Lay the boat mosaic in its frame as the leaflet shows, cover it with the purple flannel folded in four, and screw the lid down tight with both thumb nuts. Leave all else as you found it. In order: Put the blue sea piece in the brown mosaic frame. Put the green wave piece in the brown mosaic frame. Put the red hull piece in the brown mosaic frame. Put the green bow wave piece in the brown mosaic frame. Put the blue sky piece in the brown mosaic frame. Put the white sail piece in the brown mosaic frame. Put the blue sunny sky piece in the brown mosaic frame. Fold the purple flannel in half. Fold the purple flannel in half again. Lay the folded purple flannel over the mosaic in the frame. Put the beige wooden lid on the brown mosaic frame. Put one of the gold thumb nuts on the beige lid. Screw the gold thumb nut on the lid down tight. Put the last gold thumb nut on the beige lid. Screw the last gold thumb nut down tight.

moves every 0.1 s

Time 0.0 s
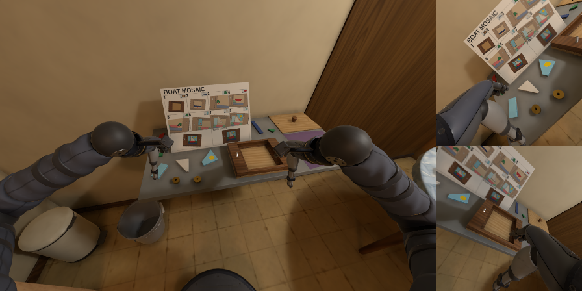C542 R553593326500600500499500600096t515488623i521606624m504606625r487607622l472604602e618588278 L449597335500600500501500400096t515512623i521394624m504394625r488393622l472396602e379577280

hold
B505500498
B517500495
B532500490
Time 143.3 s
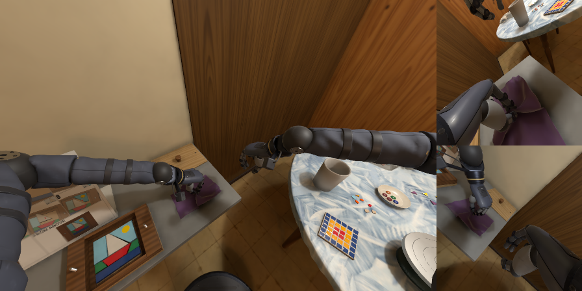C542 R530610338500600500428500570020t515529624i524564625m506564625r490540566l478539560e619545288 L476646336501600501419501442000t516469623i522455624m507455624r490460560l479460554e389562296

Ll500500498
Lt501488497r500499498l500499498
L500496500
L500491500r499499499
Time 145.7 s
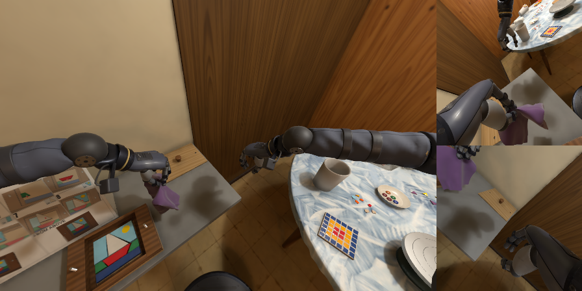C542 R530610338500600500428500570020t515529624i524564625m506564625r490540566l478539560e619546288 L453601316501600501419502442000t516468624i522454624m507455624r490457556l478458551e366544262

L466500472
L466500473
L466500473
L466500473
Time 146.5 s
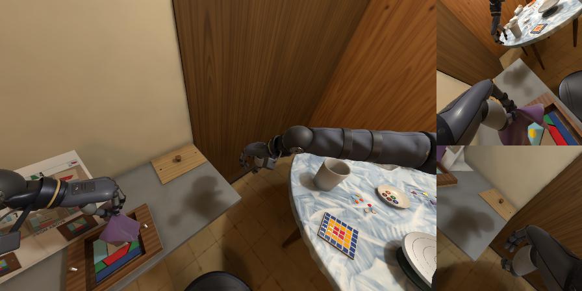C542 R530610338500600500428500570020t515529624i524564625m506564625r490540566l478539560e619545288 L426605295501600500418501442000t516468624i522454624m507455624r490457556l478458551e364565217

L493519495
L498514499
L500508500
L500503500
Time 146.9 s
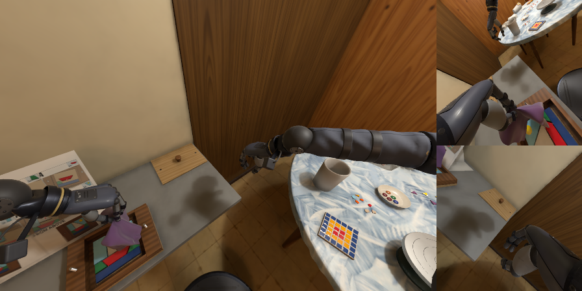C542 R530610338500600500428500570020t515529624i524564625m506564625r490540566l478539560e619545288 L425610294500600500418500442000t516468624i522454624m507455624r490457556l478458551e364565214

hold
hold
hold
hold
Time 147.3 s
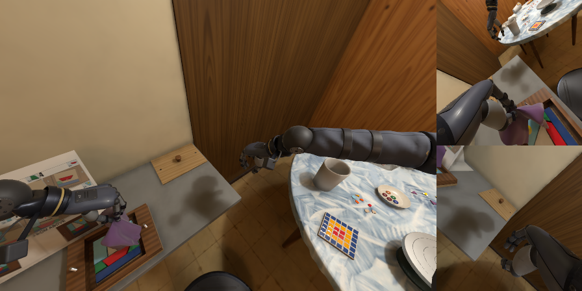C542 R530610338500600500428500570020t515529624i524564625m506564625r490540566l478539560e619545288 L425610294500600500418500442000t516468624i522454624m507455624r490457556l478458551e364565214

hold
hold
hold
hold
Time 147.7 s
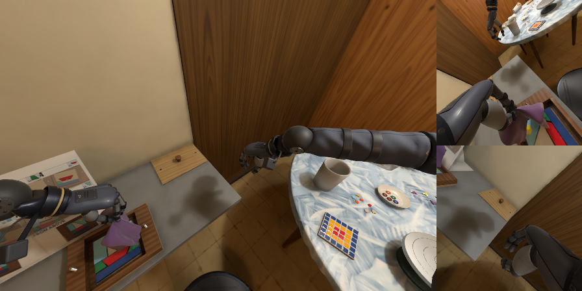C542 R530610338500600500428500570020t515529624i524564625m506564625r490540566l478539560e619545288 L425610294500600500418500442000t516468624i522454624m507455624r490457556l478458551e364565214

hold
hold
hold
hold
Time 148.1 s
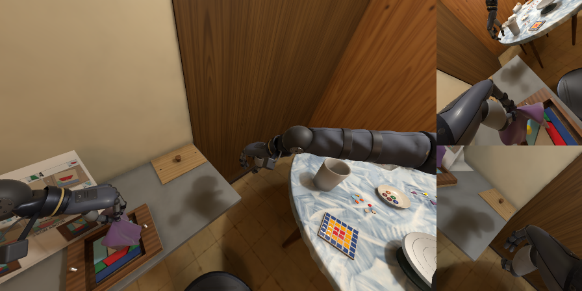C542 R530610338500600500428500570020t515529624i524564625m506564625r490540566l478539560e619545288 L425610294500600500418500442000t516468624i522454624m507455624r490457556l478458551e364565214

hold
hold
L499502500
L498505499
L497509498
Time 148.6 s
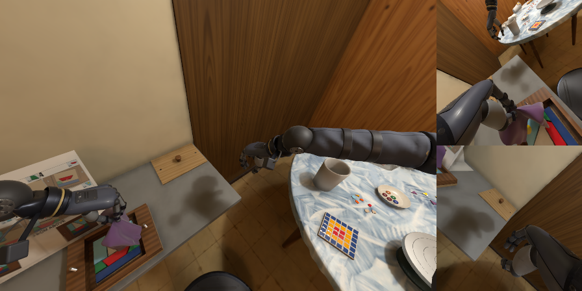C542 R530610338500600500428500570020t515529624i524564625m506564625r490540566l478539560e619545288 L425611294500600500418500442000t516468624i522454624m507455624r490457556l478458551e364565213

L496513498
L494515496e503504491
L492517494e504505488
L490518493e505505486
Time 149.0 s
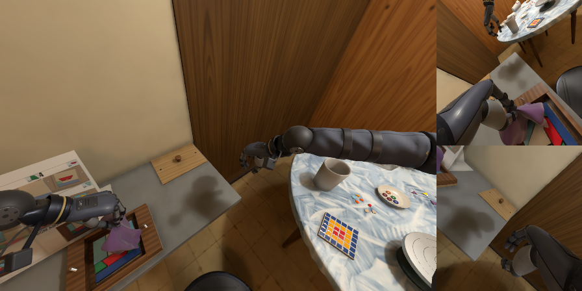C542 R530610338500600500428500570020t515529624i524564625m506564625r490540566l478539560e619545288 L422618292500600500418500442000t516468624i522454624m507455624r490457556l478458551e366566210

L488519491e506504485
L487519490e507504484
L486519490e507504485
L486518491
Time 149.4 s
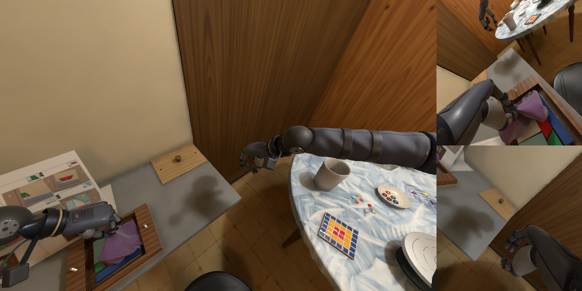C542 R530610338500600500428500570020t515529624i524564625m506564625r490540566l478539560e619545288 L416627288500600500418500442000t516468624i522454624m507455624r490457556l478458551e368568203

L487518490
L488516490
L488515490
L488514490
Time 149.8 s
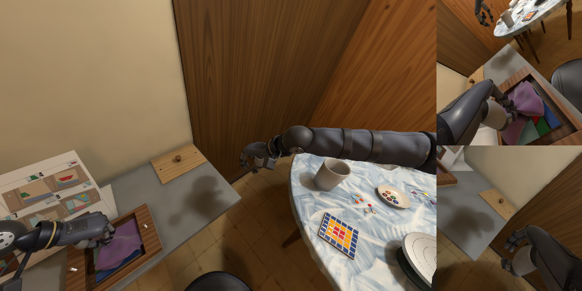C542 R530610338500600500428500570020t515529624i524565625m506564625r490540566l478539560e619545288 L411634284500600500418500442000t516468624i522454624m507455624r490457556l478458551e371568197

L489513490e507504489
L490512491e507506489
L491510492e505503492
L492508493
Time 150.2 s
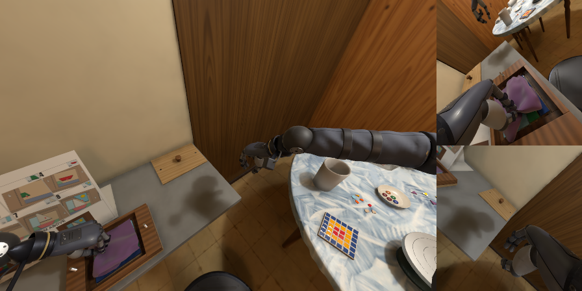C542 R530610338500600500428500570020t515529624i524564625m506564625r490540566l478539560e619546288 L407639280500600500418500442000t516468624i522454624m507455624r490457556l478458551e374570193

L493506494
L495504495
L497503497
L498502499
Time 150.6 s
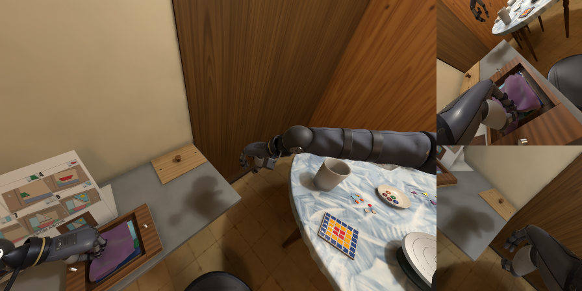C542 R530610338500600500428500570020t515529624i524565625m506564625r490540566l478539560e619545288 L404641278500600500418500442000t516468624i522454624m507455624r490457556l478458551e375570191

hold
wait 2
Lt501489497i500504498m499503498l500500501
Lt500494499i502494502m499495500r500500503l501501503
Lt500499500i501487502m500486501r500502505l501502507
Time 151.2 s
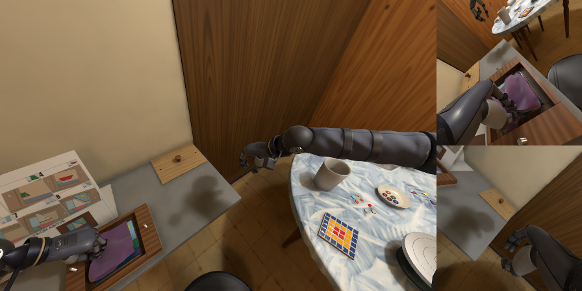C542 R530610338500600500428500570020t515529624i524564625m506564625r490540566l478539560e619545288 L404641277500600500418500442000t516467624i523453625m507452624r490457558l479459553e375570191

Lt499501501i501485502m500485501r500503508l500502505
Li500486500m500487501r500502506l500501503
Li500492500m499494501r500501505l500500502
Lr500500502
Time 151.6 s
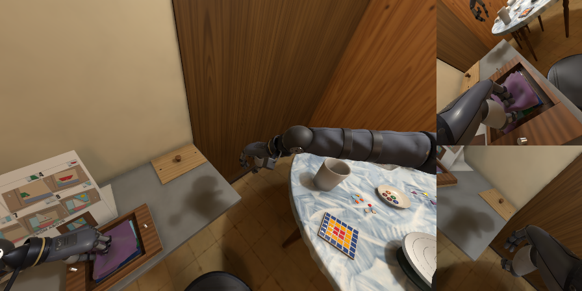C542 R530610338500600500428500570020t515529624i524564625m506564625r490540566l478539560e619545288 L404641277500600500418500442015t515469625i524438626m507438625r490460565l478461557e375570191

Ll500500502
L500497500
L500492500
L500484499
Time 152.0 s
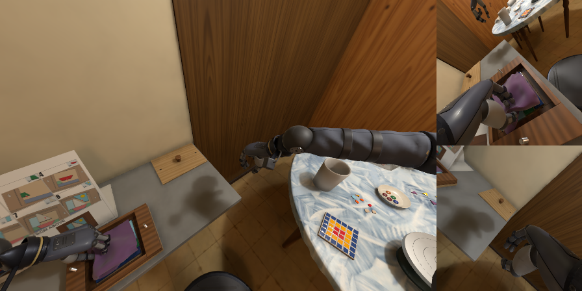C542 R530610338500600500428500570020t515529624i524564625m506564625r490540566l478539560e619545288 L404639277500600500418500442016t515469625i524437626m506438626r490460566l478461559e375569191

L500474499e504498494
L501471500e504499494
L500474500e502497496
L500482500e501498498
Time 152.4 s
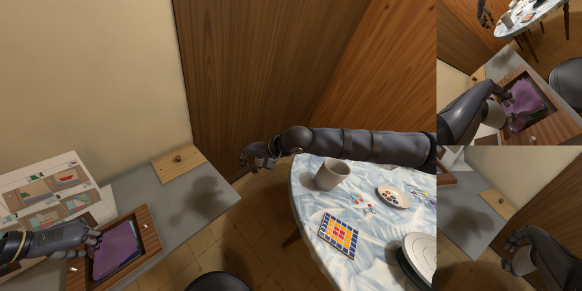C542 R530610338500600500428500570020t515529624i524564625m506564625r490540566l478539560e619545288 L404628277500600500418500442016t515469625i524437626m506438626r490460566l478461559e376568188

hold
hold
L500500500
hold
L502500504t500507500i500493500m500492500
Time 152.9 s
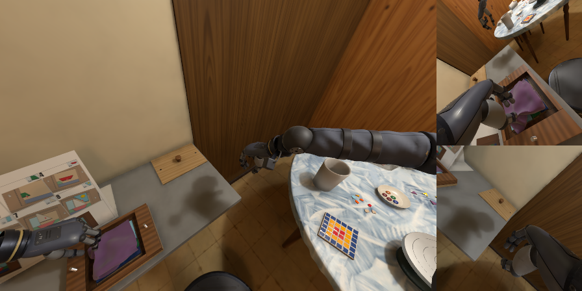C542 R530610338500600500428500570020t515529624i524564625m506564625r490540566l478539560e619545288 L404627277500600500418500442016t515469625i524437626m506438626r490460566l478461559e377568188

L505500512t500516500i500484500m500484500
L509501525t500517500i500484500m500484500
L514502538e476496544
L518502548e473491557
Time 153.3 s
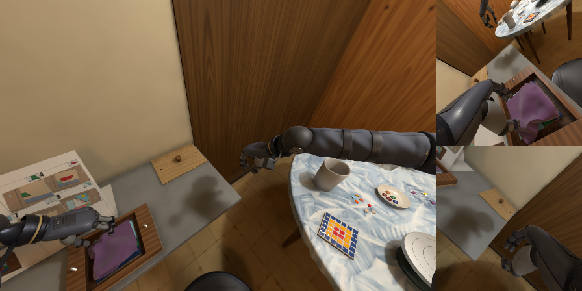C542 R530610338500600500428500570020t515529624i524564625m506564625r490540566l478539560e619545288 L408627288500600500418500442049t515485625i524421626m506421626r490460566l478461559e369567201

L520501552e475480568
L521501554e480471574
L522501554
L523502554
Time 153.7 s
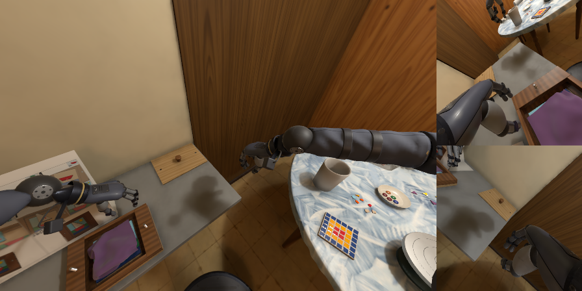C542 R530610338500600500428500570020t515529624i524564625m506564625r490540566l478539560e619545288 L417628311500600499418499443052t515487625i524420626m506420626r490460566l478461559e361557232

L522501555501499500500
L521501555
L522502555
L522502555e521493558
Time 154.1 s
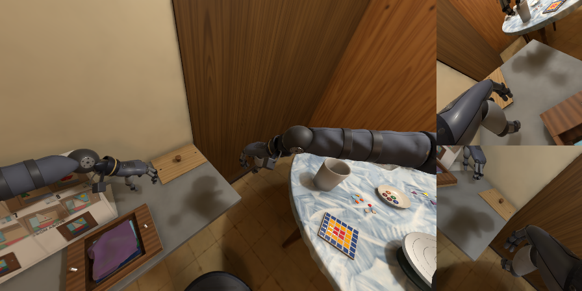C542 R530610338500600500428500570020t515529624i524564625m506564625r490540566l478539560e619545288 L427628335500600499419499442052t515487625i524420626m506420626r490460566l478461559e365552262

L521502555e524496553
L521503555e527501549
L521505555e531505547
L521505555
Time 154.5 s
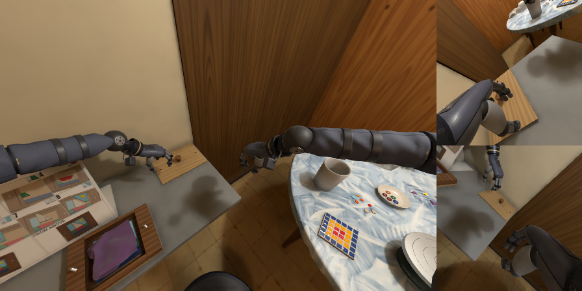C542 R530610338500600500428500570020t515529624i524564625m506564625r490540566l478539560e619545288 L436630360500600499419500442052t515487625i524420626m506420626r490460566l478461559e378552285

L520505554
L518508548501499500500
L515512539
L509513526
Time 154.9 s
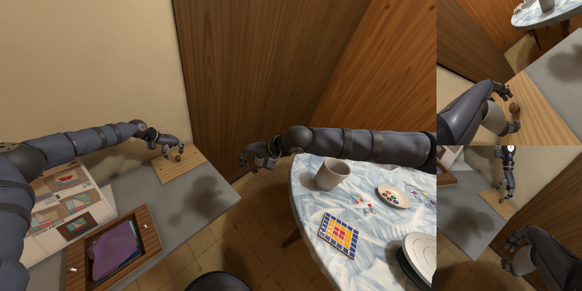C542 R530610338500600500428500570020t515529624i524564625m506564625r490540566l478539560e619545288 L444634380500600499419500442052t515487625i524420626m506420626r490460566l478461559e394559300

L504512513e515508510
L500508504
L499504500
hold
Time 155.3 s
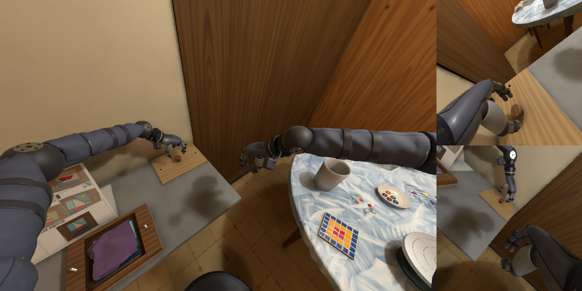C542 R530610338500600500428500570020t515529624i524564625m506564625r490540566l478539560e619545288 L446637384500600500419500441052t515487625i524420626m506420626r490460566l478461559e398562303

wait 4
L499499500
hold
hold
hold
L500503500t500493500i500505500m500505500
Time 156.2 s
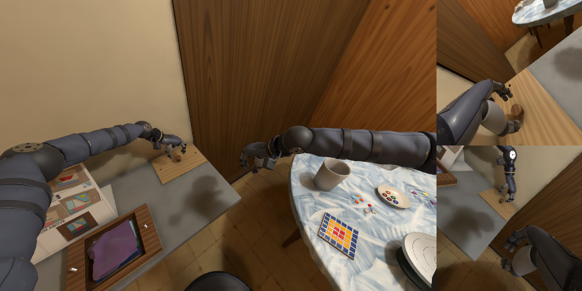C542 R530610338500600500428500570020t515529624i524565625m506564625r490540566l478539560e619545288 L445637384500600500419500441052t515487625i524420626m506420626r490460566l478461559e398562303

L500508500
L500512500i500505500m500505500
L500513500t500495500i500506500m500506500
L500510500t500495500i500506500m500505500
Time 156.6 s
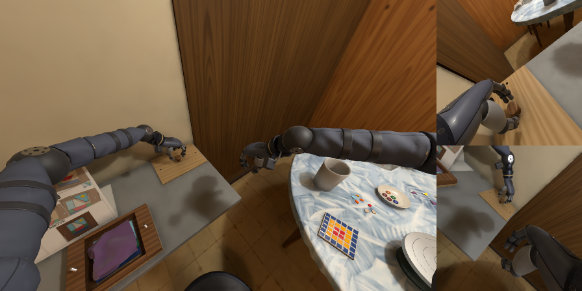C542 R530610338500600500428500570020t515529624i524564625m506564625r490540566l478539560e619545288 L445643384500600500419500441036t515479625i524428626m506428626r490460566l478461559e399565303

L500504500t500495500i500507500m500506500
Lt500495500i500507500m500506500
Lt500495500i500507500m500506500
Lt500495500i500502500m500506500
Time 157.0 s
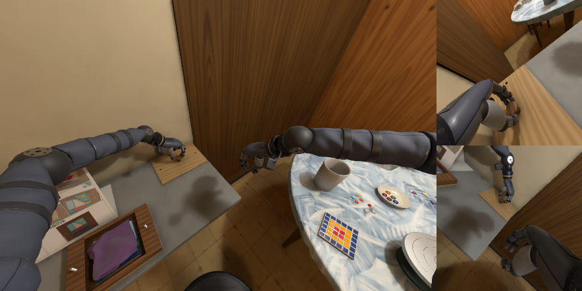C542 R530610338500600500428500570020t515529624i524564625m506564625r490540566l478539560e619545288 L445643384500600500419500441025t515475625i524434626m506434626r490460566l478461559e399566303

L499501500t500495499i500504499m500502499
Lt501488497i499507498m500505498r500500498l501500499
Lt502481494i498511497m500508496r500500497l501500497
Lm500509496
Lt502481494i498513496m500510496r500500497
Lr500500497l501499498
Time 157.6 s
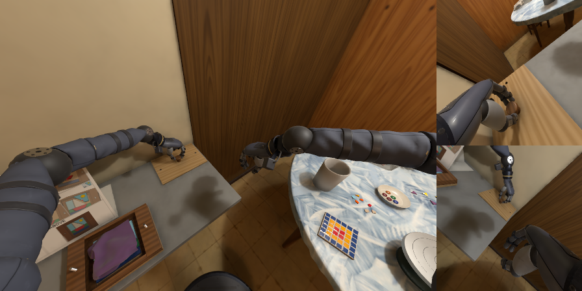C542 R530610338500600500428500570020t515529624i524565625m506564625r490540566l478539560e619545288 L445643384500600500419500441023t515473624i524434626m506435625r490460563l479461556e399566303

Ll501499498
Lr500500497l500500498
Ll500500498
L500499500r500499497l500500498
L500493500
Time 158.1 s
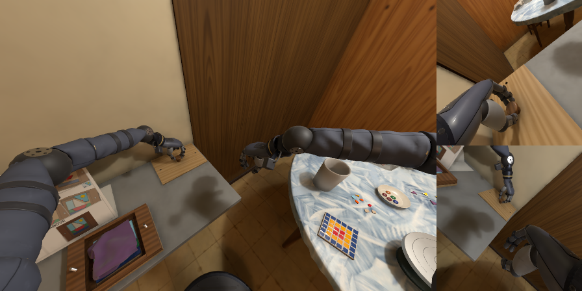C542 R530610338500600500428500570020t515529624i524564625m506564625r490540566l478539560e619545288 L445643384500600500419500441023t515473624i524435626m506435625r490460559l479460553e399566303

L500483500l500499498
L500469500t502480494r499499499
L501458497t502479493r499499499e490473496
L500460488l500499499e485471492
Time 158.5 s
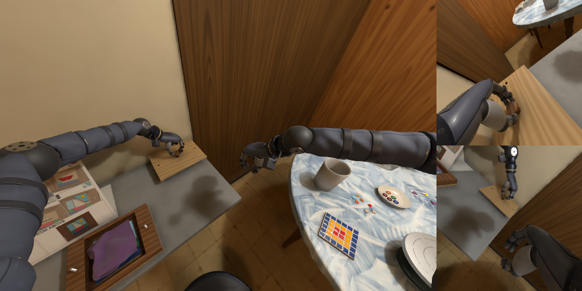C542 R530610338500600500428500570020t515529624i524564625m506564625r490540566l478539560e619545288 L445631383500600500419500441023t515473624i524435626m506435625r490458557l478459551e396558302

L500469478r500499499
L499482464499500500500
L498492453
L498497447e471484469
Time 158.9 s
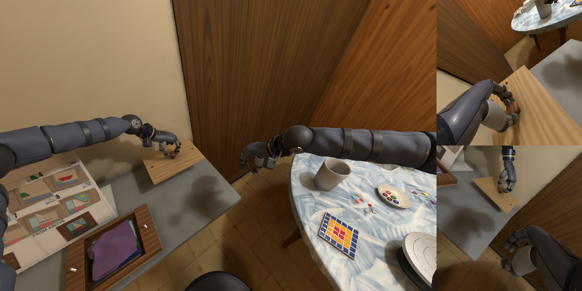C542 R530610338500600500428500570020t515529624i524564625m506564625r490540566l478539560e619545288 L445623369500600500419500441023t515473624i524435626m506435625r490458556l478458551e385549292

L499498445e475485470
L500499445499501500500e477489469
L500500445498501500500e478499468
L499499445e478507465
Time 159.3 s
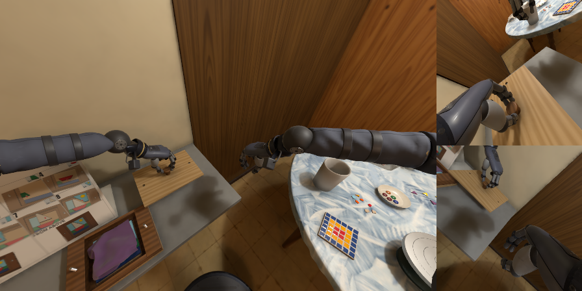C542 R530610338500600500428500570020t515529624i524564625m506564625r490540566l478539560e619545288 L444623344500600499419499442023t515473624i524435626m506435625r490458556l478458551e374545278

L498499445e478508461
L498500445e480514458
L496499446e483515456
L489499450499501500500
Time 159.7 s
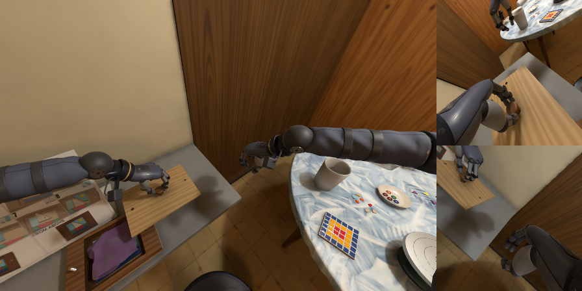C542 R530609338500600500428500570020t515529624i524564625m506564625r490540566l478539560e619545288 L443622320500600499419499442023t515473624i524435626m506435625r490458556l478458551e365550259

L481499454498501500500
L471500457
L464500460
L461500462499501500500
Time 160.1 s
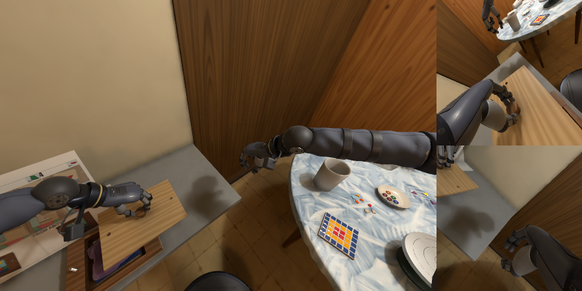C542 R530610338500600500428500570020t515529624i524564625m506564625r490540566l478539560e619545288 L433623303500600498419499442023t515473624i524435626m506435625r490458556l478458551e361557230

L462500463e513518431
L464502466498501501500e516515440
L469503470e517509451
L478505480e513506470
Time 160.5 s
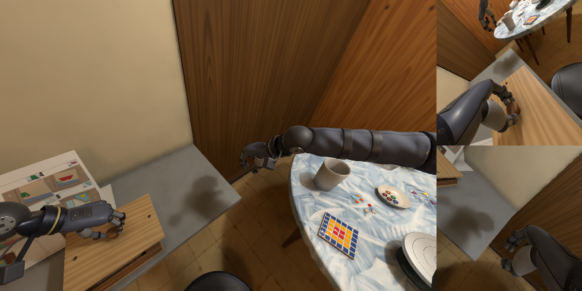C542 R530610338500600500428500570020t515529624i524564625m506564625r490540566l478539560e619545288 L416623286499600497418498443023t515473624i524435626m506435625r490458556l478458551e368563203

L488506490e506501486
L495504496e502499497
hold
hold
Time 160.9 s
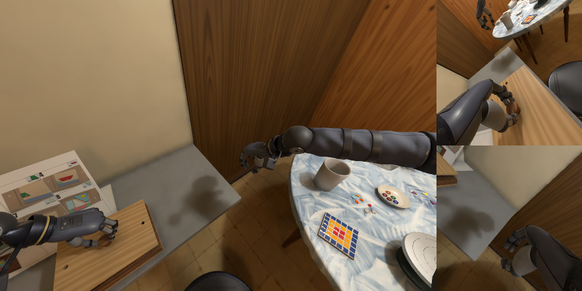C542 R530610338500600500428500570020t515529624i524564625m506564625r490540566l478539560e619545288 L413625283499600496418497443023t515473624i524435626m506435625r490458556l478458551e370564199

L500499500
hold
L499500500501500499500
L499502499502500498500
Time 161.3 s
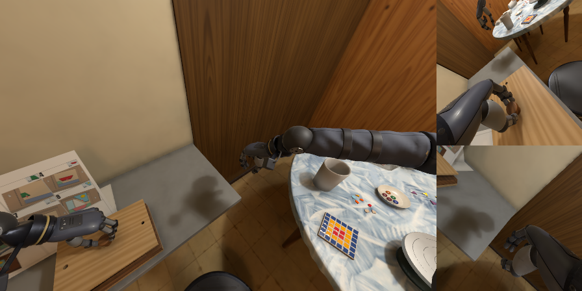C542 R530610338500600500428500570020t515529624i524565625m506564625r490540566l478539560e619545288 L413625283499600496418497443023t515473624i524435626m506435625r490458556l478458551e370564199

L500503498503500498500
L500504498
L500505499501501499500
L500505499
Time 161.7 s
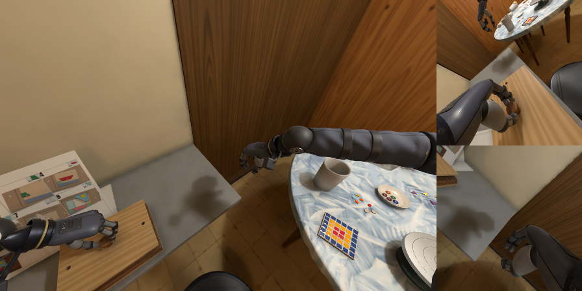C542 R530610338500600500428500570020t515529624i524564625m506564625r490540566l478539560e619545288 L413628283502600500417501444023t515473624i524435626m506435625r490458556l478458551e371565197

L500505500
L500505500
L500505500
L500504500
